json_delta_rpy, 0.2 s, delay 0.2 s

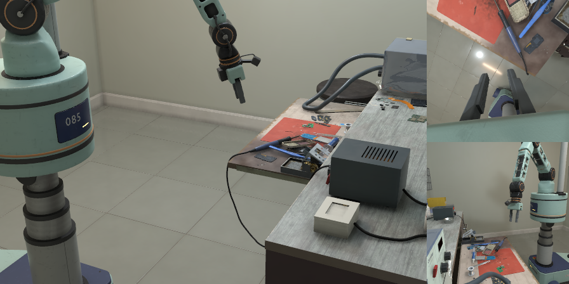R 503 380 869, 17 20 -97, 65 -76 -4, 32. Camera 1214 -1195 1490, -42 81 -40, 89 45 -2

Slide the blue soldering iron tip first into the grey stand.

{"arm": {"position": {"x": 23.8, "y": 0.7, "z": -19.8}, "rotation": {"roll": 0.8, "pitch": -2.1, "yaw": 5.1}}}
